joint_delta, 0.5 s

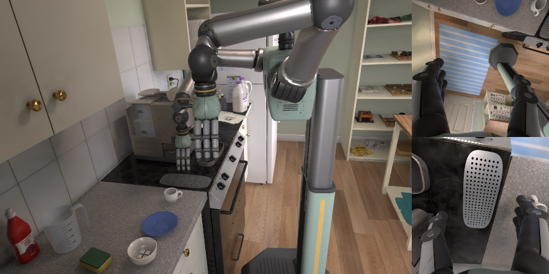R joints 101 1 -128 86 -53 13 84, 513 -10 124, 1 1 -100, -4 100 1, 126, tips 0 -74 145, 23 73 147, 0 73 146, -23 73 146. L joints 17 134 -11 123 -73 40 -152, 315 462 443, 0 0 -100, 0 -100 0, 126, tips 0 76 145, 23 -74 147, 0 -74 147, -23 -74 147. Torso joints 931. Base. Camera 211 1189 790, 14 -90 -41, -99 -12 -9

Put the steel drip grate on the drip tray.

R504498505516495490514499t500500500i500501499m500500500r500500500 L528500478508495498488500 B522593392
